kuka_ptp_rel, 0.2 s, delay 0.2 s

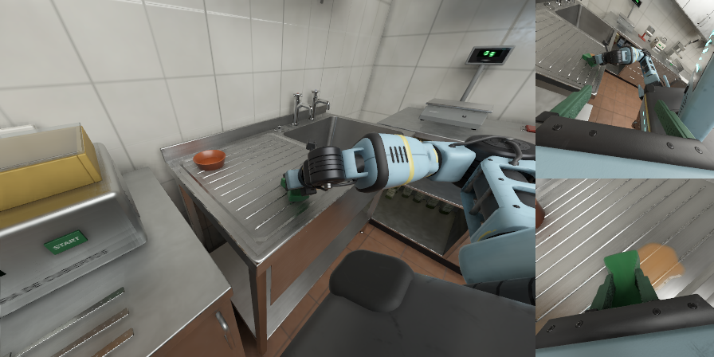R joints 145 84 -116 134 -133 79 84, 484 -434 29, 61 -33 -72, -48 -88 -1, 37. L joints 110 24 -25 109 -62 83 15, 383 43 342, -20 -91 -37, -93 5 37, 110. Torso joints 348. Camera 200 -59 372, 61 -55 -57, -67 -74 0

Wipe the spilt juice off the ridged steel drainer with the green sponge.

R: PTP_REL {A1 -0.53, A2 4.77, A3 1.72, A4 -4.12, A5 1.44, A6 -4.17, A7 -7.98}
R: GRIP(35.0)
L: PTP_REL {A1 0.10, A2 -0.01, A3 0.00, A4 0.19, A5 -0.01, A6 -0.08, A7 0.20}
